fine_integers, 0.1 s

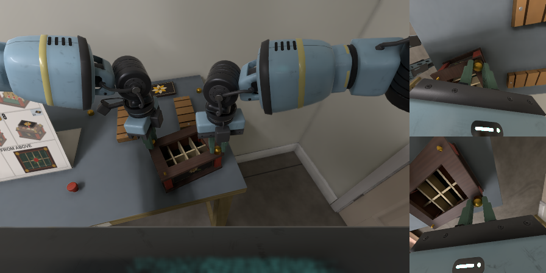R 426 -36 98, -1 0 -100, 14 -99 0, 21. L 452 154 95, 0 1 -100, 99 -14 0, 22. Base. Head 0 50. Camera 92 0 541, 64 0 -76, 0 -100 0
42559,-3618,9763,-31318,-2135,96,2137,45159,15400,9473,-23634,-20613,-65,2151,0,0,0,-4,8711

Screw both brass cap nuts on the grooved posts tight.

42647,-3606,9577,-30898,5922,95,1927,45094,15329,9357,-23694,-20561,-33,1945,4,9,0,25,8696
